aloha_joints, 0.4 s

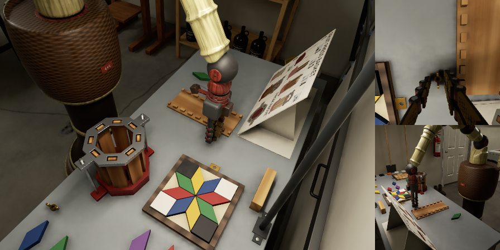R joints 2 56 11 82 0 31 -1, 698 -23 32, 0 0 -100, 0 100 0, 30. Torso joints 356. Base. Camera 908 -548 719, -33 57 -75, 84 53 3
[0.035, 0.978, 0.184, 1.423, -0.006, 0.547, -0.025, 0.22, 0.356, 0.000, 0.000, 0.000]

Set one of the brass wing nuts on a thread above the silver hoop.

[0.034, 0.997, 0.189, 1.410, -0.008, 0.538, -0.023, 0.22, 0.356, 0.000, 0.000, 0.000]
